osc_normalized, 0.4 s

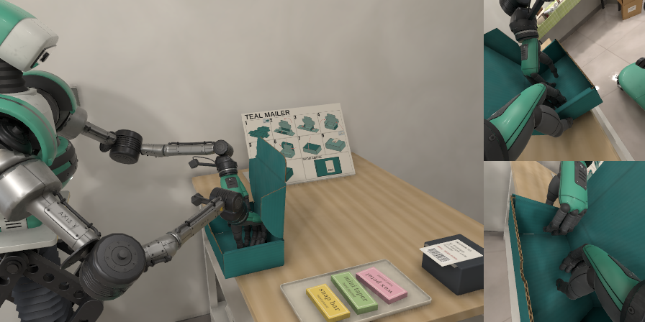R 519 -59 17, 1 0 -100, 70 71 1, 19, tips 15 31 123, 21 64 125, 4 66 125, -12 68 122, -27 69 109. L 510 74 32, -2 4 -100, -1 100 4, 19, tips 16 -32 124, 22 -66 125, 4 -67 124, -12 -67 121, -28 -62 108. Base. Camera 271 -985 624, 25 91 -35, 96 -28 -5

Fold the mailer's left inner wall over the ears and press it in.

[0.000, 0.000, 0.000, 0.000, 0.000, 0.000, 0.47, 0.000, 0.000, 0.000, 0.000, 0.000, 0.000, 0.000, 0.000, 0.000, 0.000, 0.000, 0.000, 0.000, 0.000, 0.000, 0.000, 0.017, 0.032, -0.188, 0.000, 0.000, 0.92, 0.000, 0.000, 0.000, 0.000, 0.000, 0.000, 0.000, -0.007, 0.004, 0.000, 0.007, 0.001, 0.000, 0.000, 0.000, 0.000, 0.000, 0.000]
